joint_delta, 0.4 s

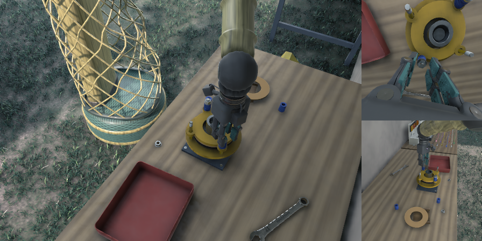R joints 96 10 -65 78 -102 67 146, 657 -778 157, -1 1 -100, 77 64 0, 30. Torso joints 769. Camera 626 -1288 815, -12 63 -77, 98 18 0

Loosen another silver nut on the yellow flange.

R494502505497506495503470
